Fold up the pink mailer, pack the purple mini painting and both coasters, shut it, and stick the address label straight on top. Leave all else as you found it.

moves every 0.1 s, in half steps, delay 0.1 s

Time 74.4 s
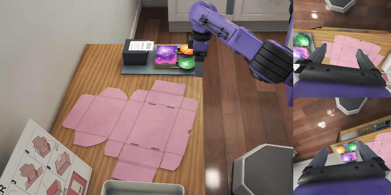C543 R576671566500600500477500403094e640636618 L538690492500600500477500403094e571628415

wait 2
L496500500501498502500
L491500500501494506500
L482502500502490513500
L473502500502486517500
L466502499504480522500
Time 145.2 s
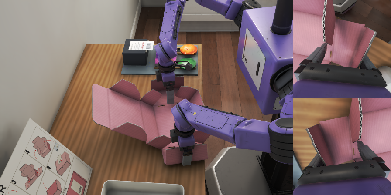C543 R508736507502599485513485402094e533656591 L517736433498599515513515402094e575653370

R504438473457500495500 L497440526541500506500
R505450470462500495500e524528548 L497452526538500505500
R504464473463500494500 L497464526536500504500
R503468474465500493500 L496468524536500504500
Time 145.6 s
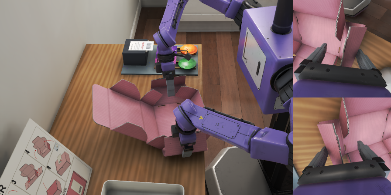C543 R508727503504593464512464407094e538660599 L517727437495593536512536407094e583658366

R505468470461500493500 L496468531538500505500
R505466466459500494500 L495466534541500506500
R504474473467500496500 L496474527531500504500
R501490488486500498500 L497490513514500502500
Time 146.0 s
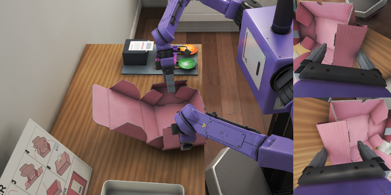C543 R509722498508584446511445417094e540664603 L516722442493584554511555417094e587662363

R497516513515500504500 L502516486486500498500
R494540537543500505500e482468469 L506538463457500495500
R492554555563500509500e474456453 L508554445437500491500
R489550563570500510500e471450443 L509550437430500490500
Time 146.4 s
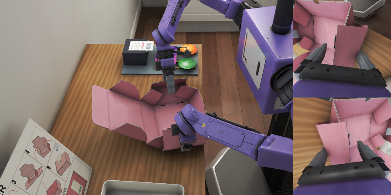C543 R508727504505593464512464408094e538661600 L517728437496593536512536407094e584659365

R492500551563500509500e479436441 L506502450437500491500
R494442532551500508500e491422442 L503442470450500494500
R497394513541500506500e504410445 L500392487460500496500
R500378504534500505500e512410447 L503376496467500496500
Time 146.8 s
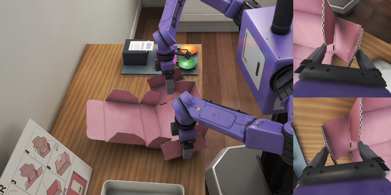C543 R507722509502599489513489401094e536650591 L518722432499599511513511401094e579648371

R501406502524500504500e512434461 L502406499476500496500
hold
hold
hold
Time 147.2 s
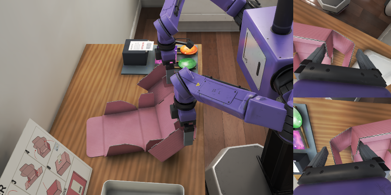C543 R508710509501600499513499401094e537641586 L518710432500600500513500401094e578641375

R500498500 L500498500
hold
R514500502 L516500501
R538502505501500497500 L540502504500500496500
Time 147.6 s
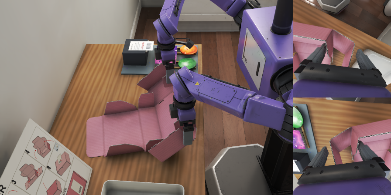C543 R508710509501600500513500401094e538641586 L518710432500600500513500401094e578640375

R561508510502500495500 L562510507e527512482
R571518512 L572520509500500496500
R570530510e507506519 L570532510
R563540509e502512517 L563540509
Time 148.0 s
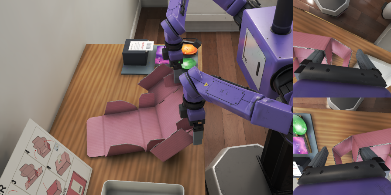C543 R518712510502600500513500401094e540640589 L529713433502600500513500401094e583643372

R555550508e497516513 L554550509
R551556508e496516509 L548556507
R544562507e491520504 L544562507501500497500
R538564505e487522502 L538564505
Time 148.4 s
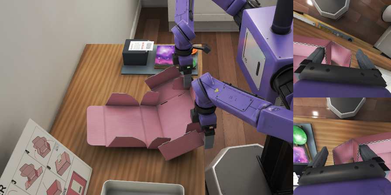C543 R527721511503600501513500401094e539643591 L537722434503600500513500401094e585647369

R529562504e486522498 L531562504500500496500
R521556503e486522498 L523556502500500496500
R515542504 L514542502500500496500
R510524502
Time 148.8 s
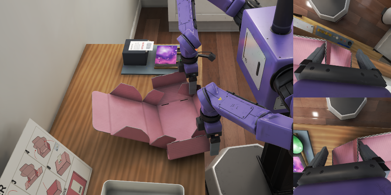C543 R531731512503600501513500401094e537647590 L541731434505600500513500401094e583650368

R500490500 L500490500500500500500
R490446498 L491446500500500504500
R481410498e526464512 L483410497501500506500e530482501
R476390496e530460510 L476390496e529472504
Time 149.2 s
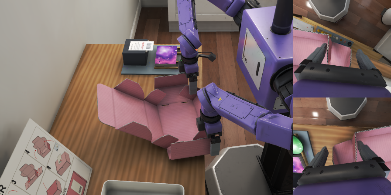C543 R530725512503600501513500401094e539644591 L540725434504600500513500401094e585648368

R459398494e521468503 L459398494e511466513
R433418491e508478489 L432416489e485460523
R427446492e496490484 L426444490e472466525
R445470494 L446470491
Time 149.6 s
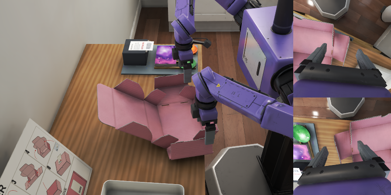C543 R521710511503600500513500401094e541640590 L532711433503600501513500401094e585643371

hold
L495496498
hold
hold
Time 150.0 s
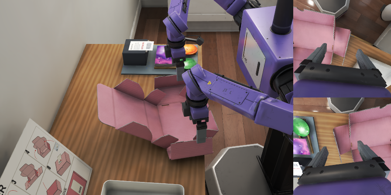C543 R518709510503600501513500401094e540639589 L529709432503600501513500401094e584642372

R473498522481500512460 L493500513506530508500
R450496547461498520460 L487498524514562515500
R447504582443498515469 L487496531521586521500
R461520602434496502500 L485494532523594524500
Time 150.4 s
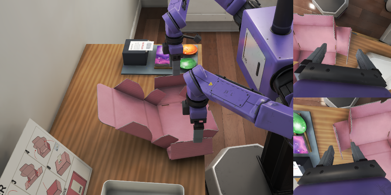C543 R512709519496598479515480403046e546647603 L527709436497600509480508402094e584645370

R478554591425496488500 L481498525523596524500e513560471
R487584564418496483500 L477502516523596524500
R496600518422496483500 L473504509523598524500
R501596484433498487500 L470506504523598524500
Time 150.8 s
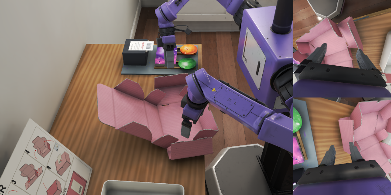C543 R510720528504582443514443419046e564668621 L524709439493597523436514424094e586654366

R505568475456500493500 L467508501523598524500
L462514499523594524500
R501512493 L459536503521580521500
L460558509517562516500
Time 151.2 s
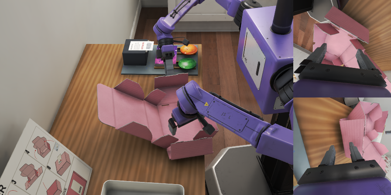C543 R510728525506570428512428431046e565672622 L518711439498592539405510470094e584659365

L470564511510538511500
L486554507
L505534506500506504500
R502498499 L522518504e515520490
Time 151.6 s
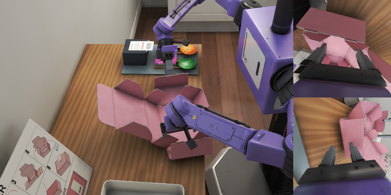C543 R510728525506570428512428431046e565672622 L514720440500590543401506486094e580661366

L534516505e518518491
L536516504501500493500
L533516504501500488500
L534514505502500486500
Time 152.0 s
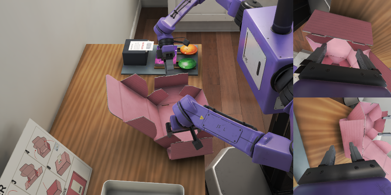C543 R510728525506570428512428431046e565672622 L519720441499590543401506487093e584663364

L534516505501500484500
L531516504
L523518502499500494500
L513520500497500504500
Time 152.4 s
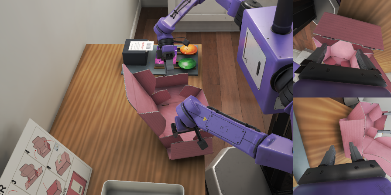C543 R510728525506570428512428431046e565672622 L524722442503590544401510487093e586664364

L504518500498500505500
hold
hold
hold
hold
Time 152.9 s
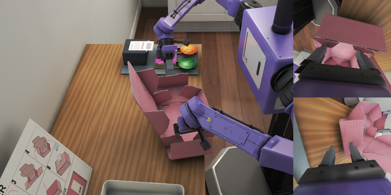C543 R510728525506570428512428431046e565672622 L525722442501590544401507487093e587665363

hold
hold
R496500497
R496500497499500498500
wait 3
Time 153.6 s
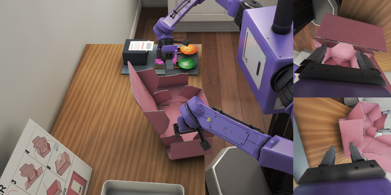C543 R510728525507569428512428432046e565672622 L525722442501590544401507487093e587665363

L493518499497498499468
L486524498
hold
R500500500 L492514497498500501500
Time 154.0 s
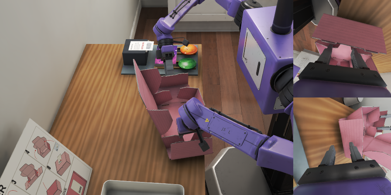C543 R510728525507569428512428432046e565672622 L524723442501590544401507487060e586665363

L495514498
hold
hold
hold
hold
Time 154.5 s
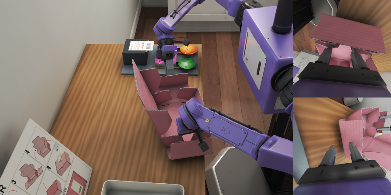C543 R511728525507569428512428432046e565672622 L523723442500590544401507487059e586665363

L493518499498500501483
L491522500
L491522500498500501500
hold
hold
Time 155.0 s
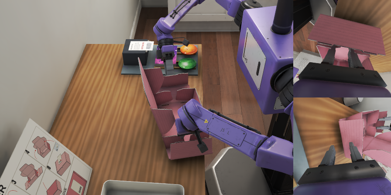C543 R510728525507569428512428432046e565672622 L522725442499590543401506487041e586665363

hold
hold
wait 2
L495518498498500505488
L493522499497500508500
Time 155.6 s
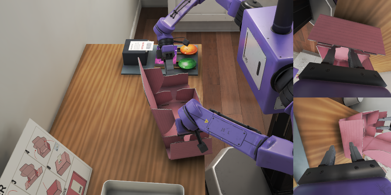C543 R510728525507569428512428432046e565672622 L522726442498590543401504487027e586665363

hold
hold
hold
L497512499498500501500
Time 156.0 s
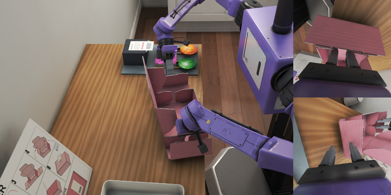C543 R510728525507569428512428432046e565672622 L522726442496590543401501487027e586666363

hold
hold
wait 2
R496514488490498498500 L500514500500498496500
R497524477480496496500 L500512500500498491500
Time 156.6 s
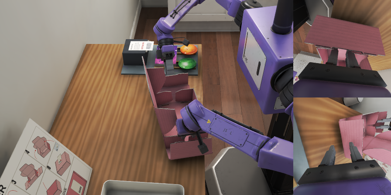C543 R510728525507569428512428432046e565673622 L522726442495590543401500487027e587666363

R500522455476498496500 L500512500501500488500
R504510440481498498500 L500512500500500487500
R508488436489500510500
R510474444495500521500e491500496
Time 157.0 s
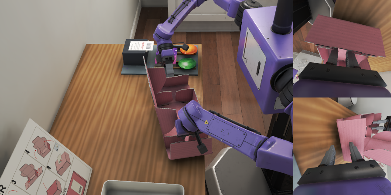C543 R511730516508560420512420441046e560674620 L522726442500590544401507487027e585665364

R508474462
R504484482499500512500
hold
hold
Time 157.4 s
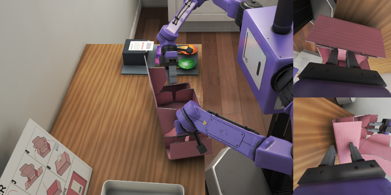C543 R512727512503560420519421442046e560674620 L522726442501590544401507487027e585665364

hold
hold
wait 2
R496504500
hold
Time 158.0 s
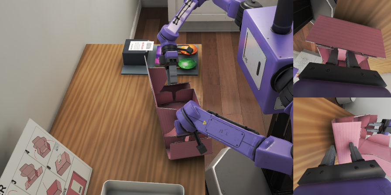C543 R512727512503560420519421442046e560674620 L522726442501590544401507487027e585665364

hold
hold
hold
R495510489507502501500
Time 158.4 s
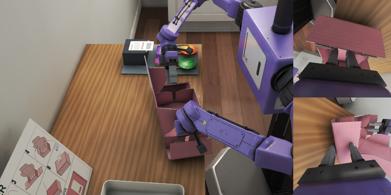C543 R512727512503560420519421442046e560674620 L522726442501590544401507487027e585665364

R493516481513502503500
R494520479517502503500
R496516482517502503500
R498508483517504503500
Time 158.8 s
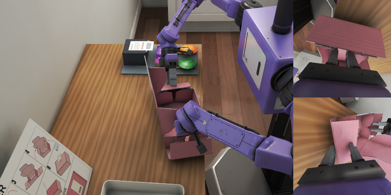C543 R512729509502566425520426436046e556672618 L522726442501590544401507487027e585665364

R501498479520504504500
R503492474526504507500
R505488470532504511500
R508486467537506515500
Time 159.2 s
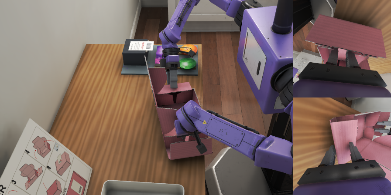C543 R512728506498574433520435427046e552666614 L522726442501590544401507487027e585665364

R510486466538508517500e457428445
R509490464541508515500e451422428
R506496459542508513500e445422411
R503504461539508512500
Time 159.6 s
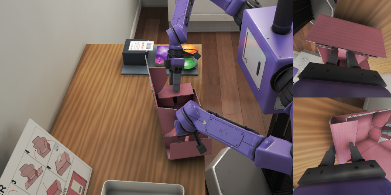C543 R514726501488587452522455414047e544654604 L522726442501590544401507487026e585665364

R500514464534508514500
R496528475530508521500
R492542484530510530500
R488552495533512535500
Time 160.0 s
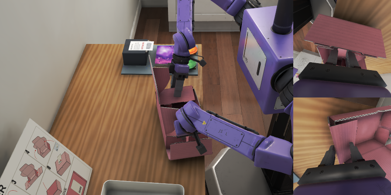C543 R514726496476592468521472406047e539643590 L522726441501590543401507487028e584665364

R486568498535514538500e469462375
R491504496502500499500 L491506496
hold
hold
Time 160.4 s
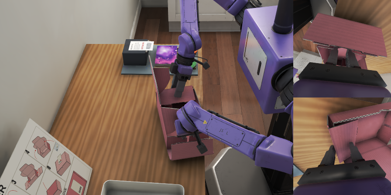C543 R513725496472591470521475405047e539640588 L522726442501590544401507487028e584665364

L496504497500500500500
R497506499503500501500
R498506501
R499506498 L498508501
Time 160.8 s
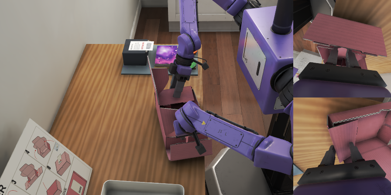C543 R513725496471591471521476405046e539640587 L521726441501590544401507487028e584665364

R500506496502498499500 L498512501
R501506493501496497500 L498514501
R499508489
R499516489503498501500
R497526490505500506500
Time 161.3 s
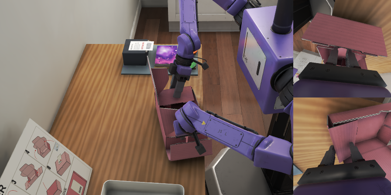C543 R513725495472591471521476405047e538639586 L521726442500590544401507487027e584665364

R496536491508502512500
R493548490512504514500 L501512497
R491558491518506518500e472496427
R487570493524510521500e468496404
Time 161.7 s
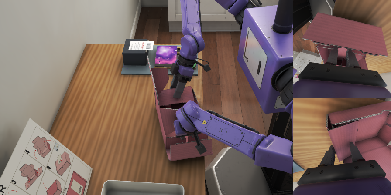C543 R513725495463589473521480404047e538637582 L522726442500590543401506487028e584665364

R491504496500498496500e501504506 L490506494501500497500 B500500500
R490506494
hold
hold
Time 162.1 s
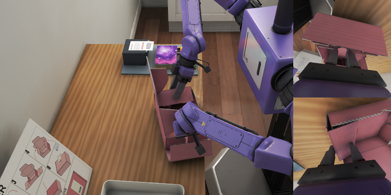C543 R512725494465589472521478405048e539637584 L520726441501590544401507487027e584665364

hold
R500504504501496493500
R501504511495492485500 L498506501
R501504515491490478500 L498506501498500501500
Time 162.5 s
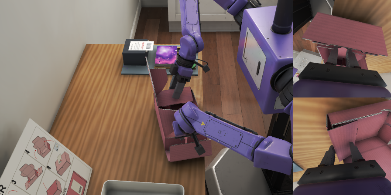C543 R512725495468590471522477405047e539638586 L521726441501590544401507487028e584664364

R500504518488488477500
R496502520485490479500
R496502518479490481500
R495504521474492484500
